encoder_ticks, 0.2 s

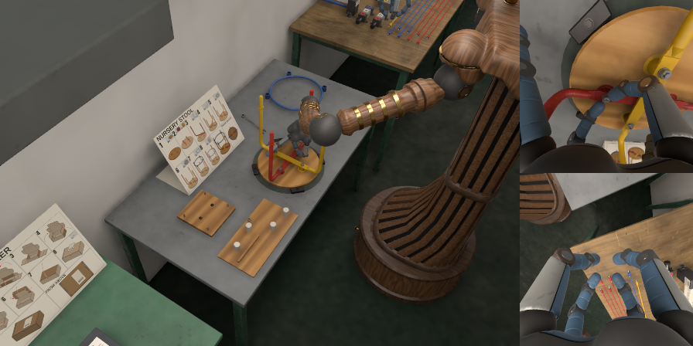R joints 83 87 -83 117 91 -98 98, 539 -487 388, 0 0 -100, 43 -90 0, 40, tips 0 -30 179, 30 0 179, 0 30 179, -29 0 178. L joints 53 79 -123 106 59 -61 30, 611 277 39, 12 4 -99, -80 59 -8, 16, tips 0 18 163, 146 0 157, 0 -18 163, -146 0 157. Torso joints 378. Base. Camera -42 1617 1579, 35 -55 -75, -84 -54 1
2997,3035,1108,3385,3078,934,3168,40,0,-30,179,30,0,179,0,30,179,-29,0,178,2649,2943,648,3254,2723,1350,2388,16,0,18,163,146,0,157,0,-18,163,-146,0,157,378,0,0,2048

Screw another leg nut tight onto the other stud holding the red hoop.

2996,3035,1108,3385,3078,934,3168,40,0,-30,179,30,0,179,0,30,178,-29,0,178,2649,2943,648,3254,2723,1350,2388,6,0,13,163,146,0,157,0,-13,163,-146,0,157,378,0,0,2048
